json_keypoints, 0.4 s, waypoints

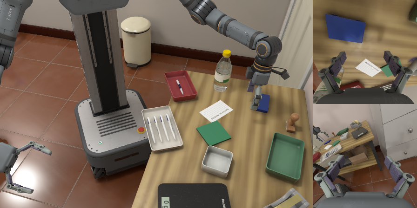R 570 -317 716, 56 78 -28, 68 -62 -40, 106. L 506 469 680, 6 -7 -100, 87 -49 9, 102. Camera 1108 -155 1435, -67 25 -70, 36 93 -1
{"right": {"points": [503.8, -410.4, 749.7, 527.8, -277.4, 740.8, 612.9, -355.7, 691.0]}, "left": {"points": [498.3, 477.6, 799.7, 558.6, 438.9, 685.8, 453.1, 498.4, 674.6]}}

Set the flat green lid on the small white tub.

{"right": {"points": [503.3, -410.4, 749.8, 527.4, -277.3, 741.0, 612.6, -355.6, 691.2]}, "left": {"points": [535.5, 396.3, 788.5, 603.2, 345.1, 683.0, 479.2, 362.2, 670.0]}}
